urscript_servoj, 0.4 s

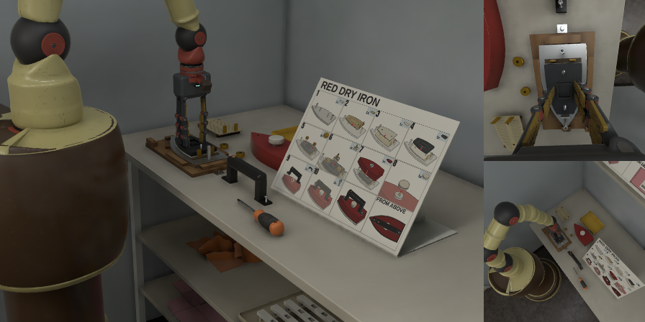R joints 1 7 44 107 0 21 -82, 451 -9 63, 0 0 -100, -99 16 0, 45. Torso joints 252. Base. Camera -667 -1412 701, 63 68 -37, 74 -68 1
servoj([0.0227, 0.1210, 0.7752, 1.8749, -0.0012, 0.3636, -1.4277])
rq_move(168)
set_torso([0.252])
set_base([0.000, 0.000, 0.0000])

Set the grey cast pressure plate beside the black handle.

servoj([0.0215, 0.1252, 0.7741, 1.8709, -0.0037, 0.3672, -1.4242])
rq_move(245)
set_base([0.000, 0.000, 0.0001])
